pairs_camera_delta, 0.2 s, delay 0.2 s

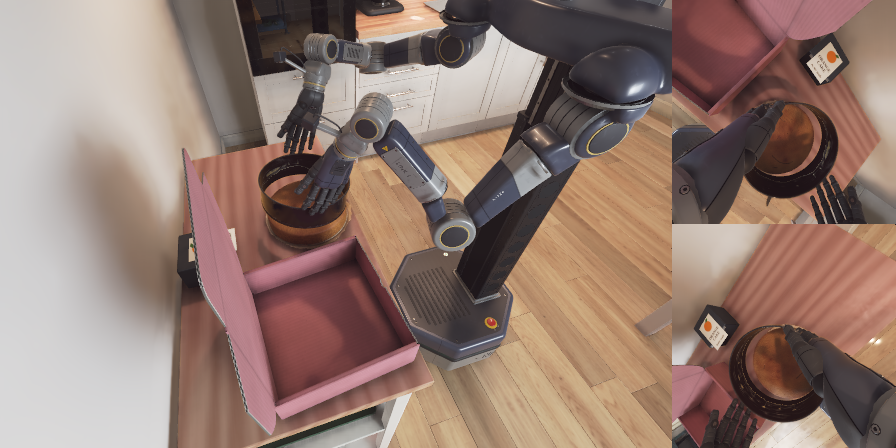R -88 -215 855, 7 96 -28, -46 28 85, 32, tips 55 104 74, 27 144 96, 5 157 98, -18 148 94, -40 123 85. L -57 -137 781, -43 -26 87, 18 -96 -20, 30, tips 56 -104 74, 27 -143 97, 4 -154 99, -18 -147 95, -39 -121 88. Base. Camera 694, -4 -67 -74

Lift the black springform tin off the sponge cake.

R: position x=+1 y=-1 z=-3 rotation rx=-1.0 ry=-0.1 rz=-0.4 grip=-4 thumb thumb_x=+2 thumb_y=+0 thumb_z=+0 index index_x=+0 index_y=-1 index_z=+0 middle middle_x=+0 middle_y=-6 middle_z=+8 ring ring_x=+1 ring_y=-6 ring_z=+6 little little_x=+0 little_y=-1 little_z=+1 | L: position x=-1 y=-5 z=+2 rotation rx=+0.9 ry=+0.0 rz=+0.5 grip=-2 thumb thumb_x=+0 thumb_y=+0 thumb_z=+0 index index_x=+0 index_y=+0 index_z=+0 middle middle_x=+0 middle_y=+6 middle_z=+7 ring ring_x=+1 ring_y=+6 ring_z=+7 little little_x=-1 little_y=-3 little_z=-4
